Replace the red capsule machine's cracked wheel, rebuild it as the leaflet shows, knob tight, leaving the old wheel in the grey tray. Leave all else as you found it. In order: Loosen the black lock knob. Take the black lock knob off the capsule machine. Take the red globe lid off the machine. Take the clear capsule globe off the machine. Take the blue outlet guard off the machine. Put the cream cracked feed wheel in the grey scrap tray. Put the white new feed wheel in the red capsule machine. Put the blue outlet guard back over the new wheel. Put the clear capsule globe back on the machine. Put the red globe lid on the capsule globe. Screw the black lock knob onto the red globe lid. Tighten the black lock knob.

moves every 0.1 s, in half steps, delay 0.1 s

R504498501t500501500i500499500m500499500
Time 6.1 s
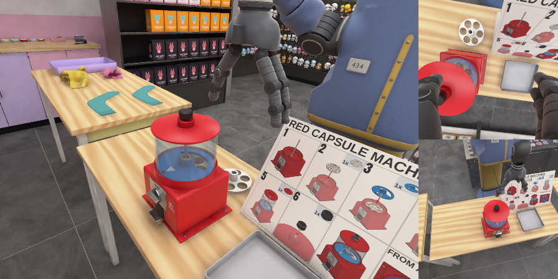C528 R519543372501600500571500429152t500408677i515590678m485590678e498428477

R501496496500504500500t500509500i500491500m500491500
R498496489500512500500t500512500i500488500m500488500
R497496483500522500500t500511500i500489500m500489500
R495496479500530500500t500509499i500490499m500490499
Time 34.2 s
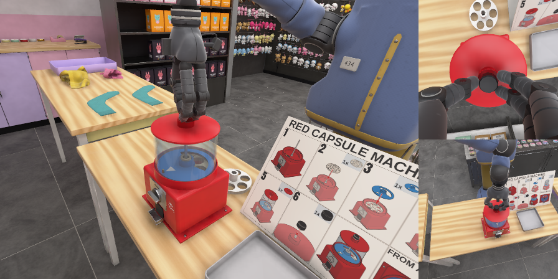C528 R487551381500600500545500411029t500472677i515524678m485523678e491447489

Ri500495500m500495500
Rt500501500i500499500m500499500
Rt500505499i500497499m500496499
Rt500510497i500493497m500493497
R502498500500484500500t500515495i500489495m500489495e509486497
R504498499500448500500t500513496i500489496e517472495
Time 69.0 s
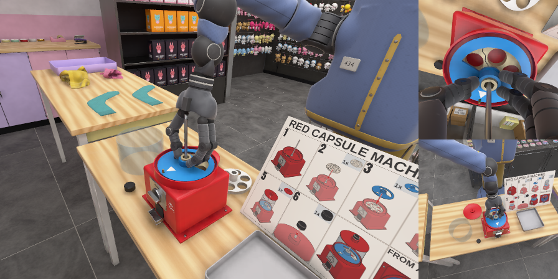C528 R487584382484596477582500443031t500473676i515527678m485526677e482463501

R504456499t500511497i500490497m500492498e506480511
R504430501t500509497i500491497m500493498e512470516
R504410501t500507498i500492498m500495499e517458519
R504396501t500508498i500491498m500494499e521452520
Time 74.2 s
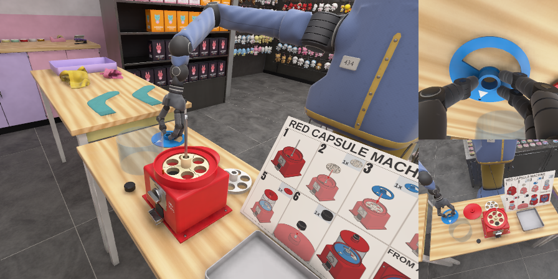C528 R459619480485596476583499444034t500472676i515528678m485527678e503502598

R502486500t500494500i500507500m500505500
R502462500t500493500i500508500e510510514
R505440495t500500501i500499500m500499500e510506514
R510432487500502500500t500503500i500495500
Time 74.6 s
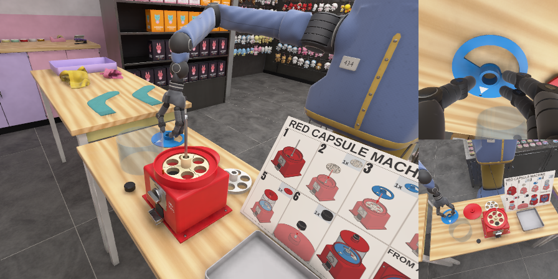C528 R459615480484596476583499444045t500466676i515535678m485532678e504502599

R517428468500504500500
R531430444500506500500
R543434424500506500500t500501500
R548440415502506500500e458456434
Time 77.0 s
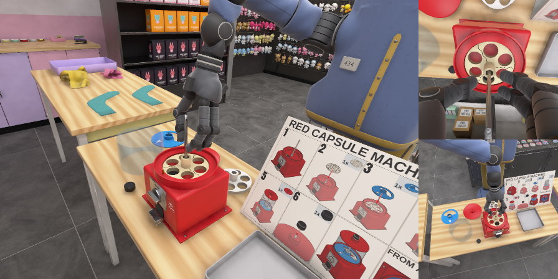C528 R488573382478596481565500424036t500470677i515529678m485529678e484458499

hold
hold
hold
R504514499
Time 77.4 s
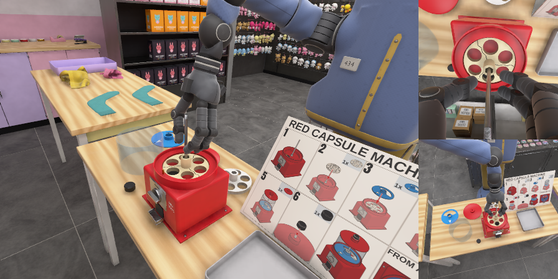C528 R487573382478596481565500424036t500470677i515529678m485529678e484459499

R504530499
R504540501
R502540500t500504500i500496500m500497500
R502532500t500503499i500498499m500497499
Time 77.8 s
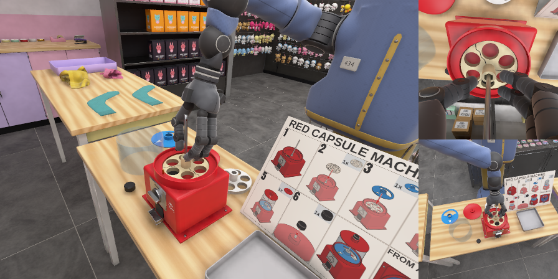C528 R488580381478596481565500424036t500470677i515529678m485529678e483462497

R502522500t500503500i500497500m500497500e494516497
R504508501t500503499m500497499e498506500
Rt500507498i500495499m500494499
Rt500501500i500499500m500499500
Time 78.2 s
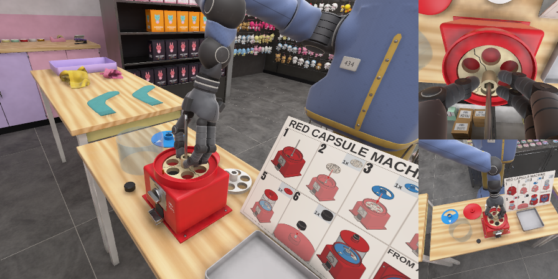C528 R488585382477596481565500424029t500474676i515526678m485525678e482465496

R502498498t500504499i500497499m500497499
Rt500501502i500497501m500497501
Rt500502501
Rt500502501i500497501m500497501
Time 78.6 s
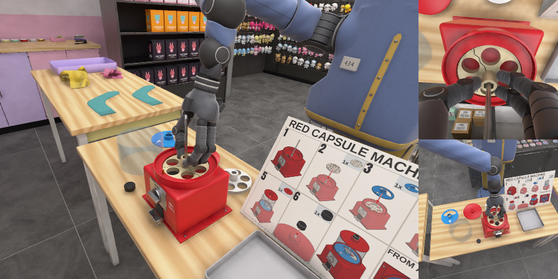C528 R488585382477595481565500424022t500478676i515522678m485521678e482465496

Rt500498500i500496500m500495500
Ri500495500m500495500
Ri500495500m500499500
Ri500495500
Rt500504499i500498499m500497499
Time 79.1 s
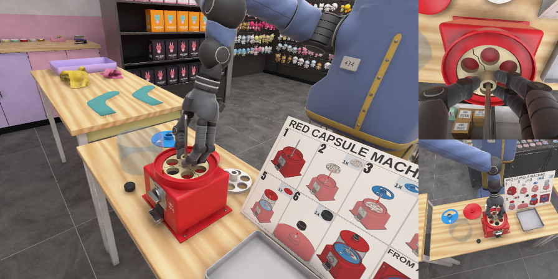C528 R488585381477595481565500424020t500476677i515517679m485518679e482465496

Rt500507498i500496498m500494498
Rt500506498i500497498m500495498
Rt500506498i500496498m500494498
Rt500506498i500495498m500494498
Rt500507498
Rm500493498
R502494500
R502484500
R504470499
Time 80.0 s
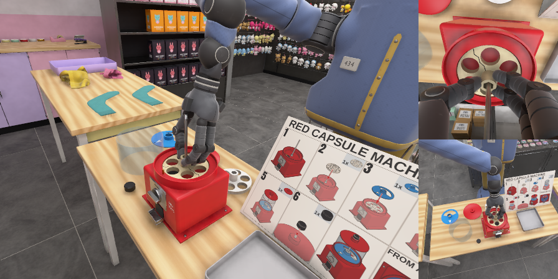C528 R488584382478596481565500424016t500478676i515516678m485517678e482465497

R504452499
R504438501e510470512
R502420500e516458517
R502406500t500508497i500494498m500492497e519454517
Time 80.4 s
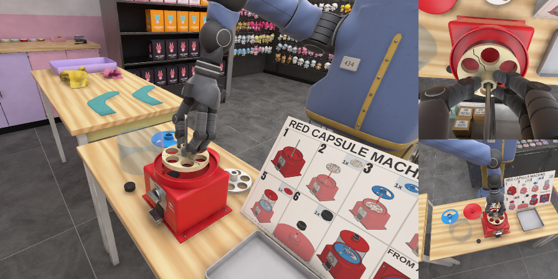C528 R488574382477595480565500424015t500478676i515516678m485516678e484460498

R504398499t500509497i500493498e519454517
R504398501t500511496i500492497m500491496e520456515
R502404500m500491497e520458513
R502410498e522458512
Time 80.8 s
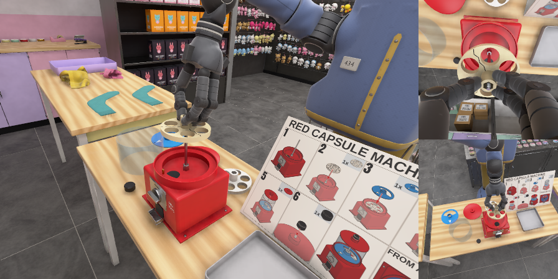C528 R488553382477595480565500424015t500479676i515516677m485516678e488450502

R504428499i500493498e527452508
R504450499e530450505
R504474499e520468501
Re506490501
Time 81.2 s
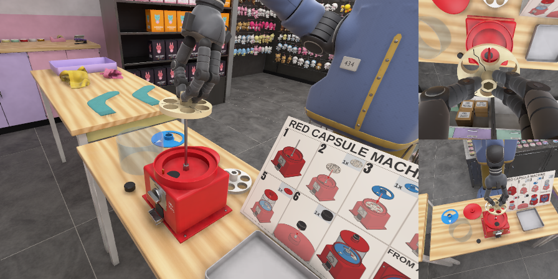C528 R488540382477595480565500424014t500479676i515516678m485516678e494439504

R502498500
hold
R504496499
R512484490
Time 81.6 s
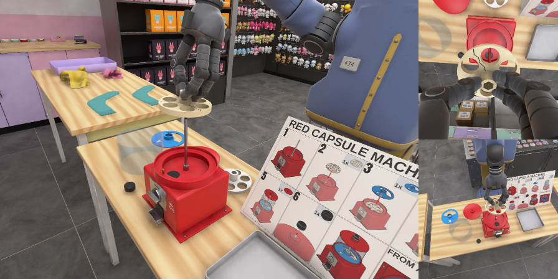C528 R487540382478596481565500424014t500479676i515516678m485516678e495437504

R520476479
R535486457
R550506439500500498500e509498433
R561524425
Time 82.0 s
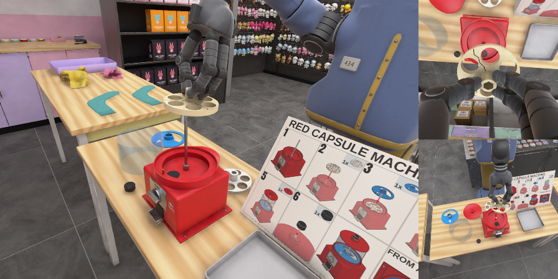C528 R493538375478596481565500424014t500479676i515516678m485516678e497436499

R563534423
R563542425500500500500
R558546428500500498500e510522411
R558552430e510526412
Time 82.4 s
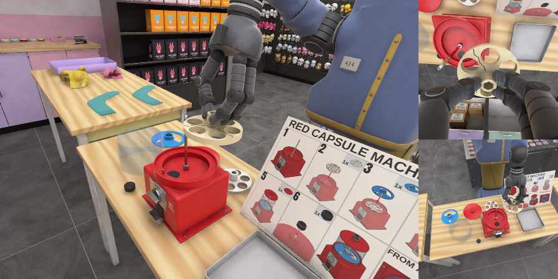C528 R505546360479596482565500424014t500479676i515516678m485516678e499437481

R558556430e510532412
R556560432500500500500e510538414
R553564434500500498500e512542415
R551566437e511546419
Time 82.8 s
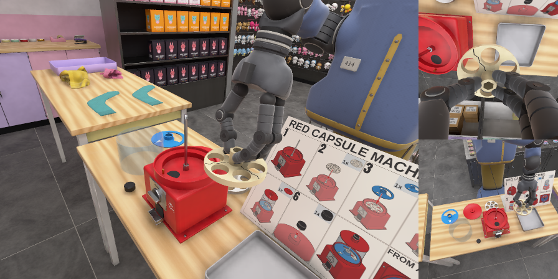C528 R517559345480596482565500424014t500479676i515516678m485516678e502443461

R550570439e513548421
R548574443e514552423
R545578447500500498500e514556427
R541582450e511562433
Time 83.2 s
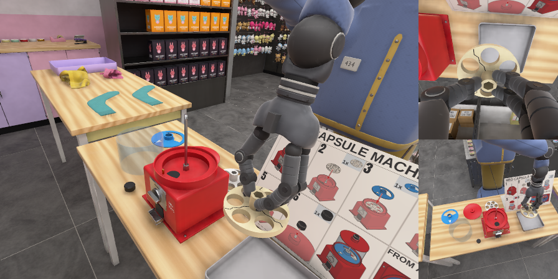C528 R526575333480597483565500424014t500479676i515516678m485516678e506452444

R538588455e510564437
R530590466e507566446
R522588475500498500500e503564458
R512570486e499554471
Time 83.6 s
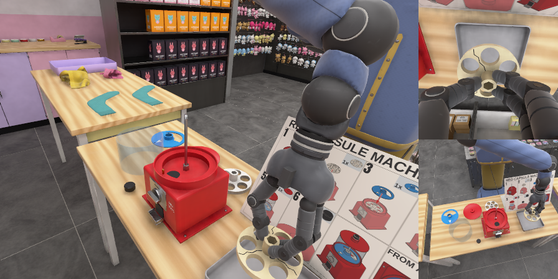C528 R533594324481597483565499424014t500479676i515516678m485516678e509464430

R507548495e496538485
R504524499498500500500e495522495
hold
hold
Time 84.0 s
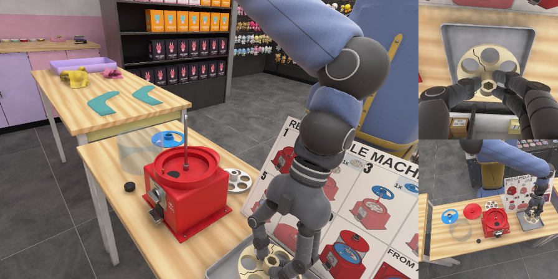C528 R535603323482597483565499424014t500479676i515516678m485516678e509472426

hold
R502516500
R500534500
R500546500
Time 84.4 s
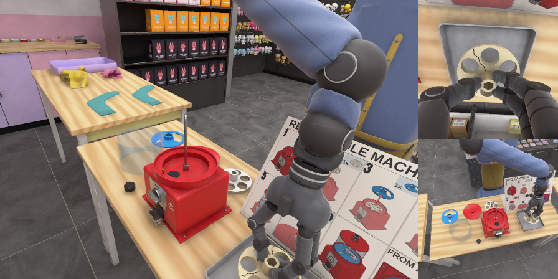C528 R535605323482597483565499424014t500479676i515516678m485516678e509473426

R502544500500500500500
R504534501
R504522501
R502508498500500500500e503508494
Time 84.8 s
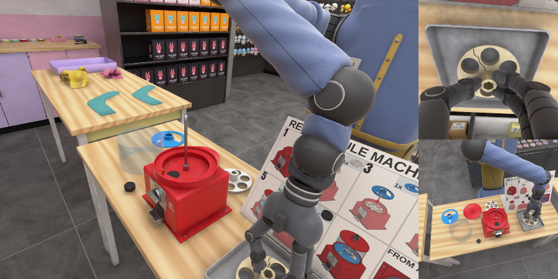C528 R534614323482597483565499424014t500479676i515516678m485516678e508479424

hold
R502498500
hold
hold
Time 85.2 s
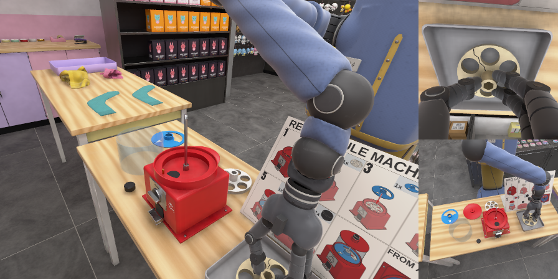C528 R534615323482597483565499424014t500479676i515516678m485516678e508480424

hold
Rt500505498i500497499m500495498
Rt500501500i500499500m500499500
Rt500498500i500502500m500502500
Rt500497500i500503500m500503500
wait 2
R502486498t500493500i500511500m500510500
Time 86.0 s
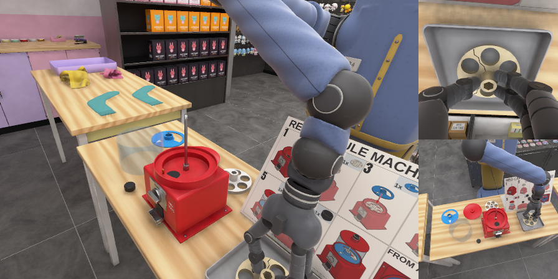C528 R534615323483597483565499424020t500476676i515518678m485519678e508480424

R502462498t500495500i500513500m500512500
R501438504i500510500m500509500
R502426511i500503500m500503500e501454518
R499420530e495446534
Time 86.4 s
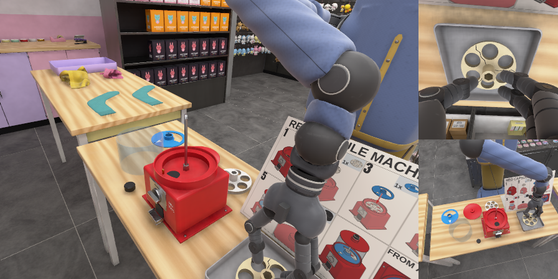C528 R534606324483597483565498424036t500471676i515530678m485529678e508476426

R497418554500500502500t500499501e483442554
R494422576499500504500e474444571
R491428590499500504500e471446580
R492434598500502502500e469450588
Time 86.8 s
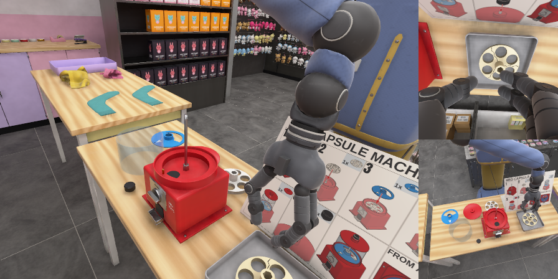C528 R533590336481596482565499424036t500470677i515529678m485529678e505463437

R494440598500500502500e471454591
R492448602499500504500e473460593
R491454606499500504500e474464597
R490462610500502502500e476470599
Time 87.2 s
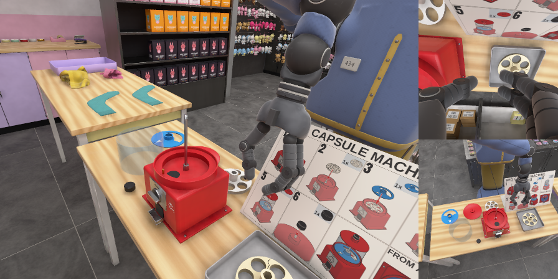C528 R531578357478595480565499424037t500470677i515529678m485529678e499452456

R492468612500502502500e475476601
R492480612499500504500e476486599
R492492612499500504500e476494599
R490512610e475508593
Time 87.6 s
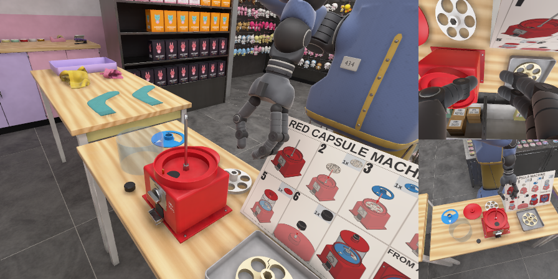C528 R528572381476594478565499424037t500470677i515529678m485529678e494446478

R491530606500500502500e474522587
R492554596499500504500
R493576578499502504500
R497592556
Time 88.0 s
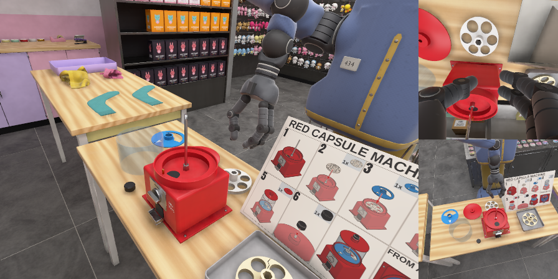C528 R526581402474594476565499424036t500470677i515529678m485529678e489450495

R498600536500500502500e468576497
R501592520499500504500
R502570511
R503542505500500502500
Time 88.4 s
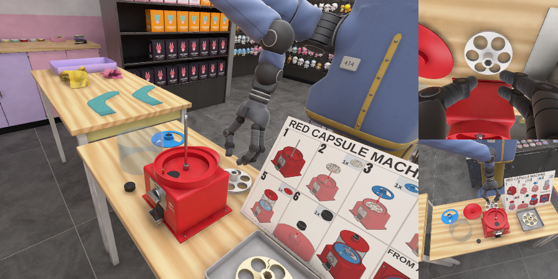C528 R525601409472593476565500424036t500470677i515529678m485529678e483464495

R504516501
hold
hold
hold
R500514500
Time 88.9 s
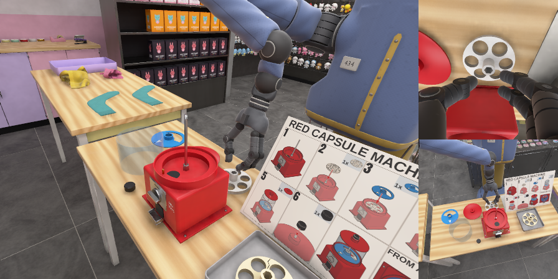C528 R525605410472593476565500424036t500470677i515529678m485529678e481469492

R500530500
R500540502e490536496
R502540500t500504500i500496500m500496500e490534496
R504532501t500504499i500498500m500498500
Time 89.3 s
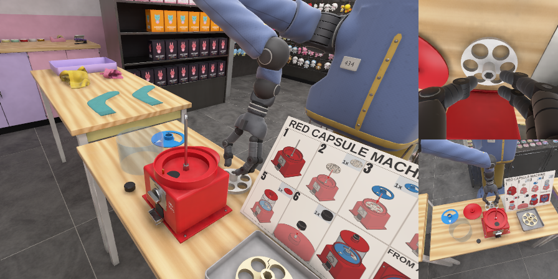C528 R524610410472593476565500424036t500470677i515529678m485529678e480474491

R504522501t500503500i500498500m500497500
Rt500504499i500498500m500497499
R502502498t500507498i500495499m500494499
Rt500499500i500499500m500499500
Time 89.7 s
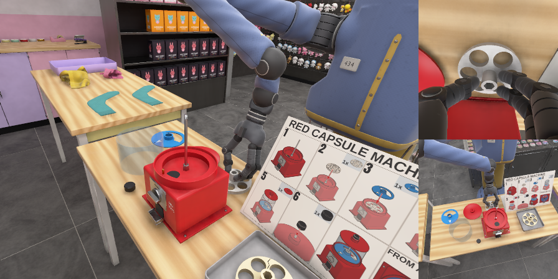C528 R525616410472593476565500424030t500474677i515526678m485526678e479478490

Rt500503501i500496501m500496501
Rt500502501i500497501m500497501
Ri500496500m500495500
Rt500505500i500494500m500494500
